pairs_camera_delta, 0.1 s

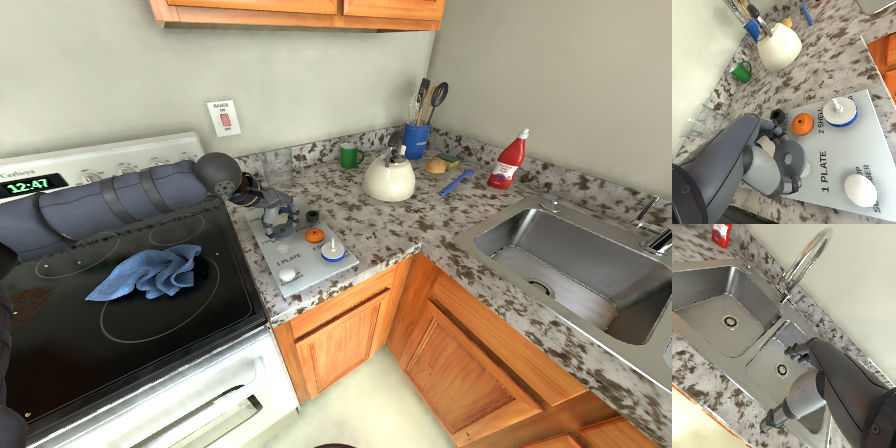R 573 150 221, 0 78 63, 75 -41 51, 96, tips 15 -12 123, 21 106 124, 4 106 125, -13 107 122, -28 104 102. L -136 13 574, 0 78 63, -51 54 -67, 52, tips 15 -11 124, 24 -78 125, 7 -78 125, -10 -40 61, -21 -39 55. Base. Head 4 39. Camera 448, 0 -78 -63

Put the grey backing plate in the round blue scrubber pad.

R: position x=+1 y=+0 z=+1 | L: position x=+51 y=-7 z=-12 rotation rx=-0.1 ry=+4.9 rz=+3.9 grip=-15 thumb thumb_x=+1 thumb_y=-23 thumb_z=-4 index index_x=-1 index_y=+12 index_z=-2 middle middle_x=+0 middle_y=+12 middle_z=-3 ring ring_x=+0 ring_y=+0 ring_z=-2 little little_x=+0 little_y=+0 little_z=-1 | base forward=+0 left=+0 turn_left=+0.0 | head pan=-0.1 tilt=+0.0
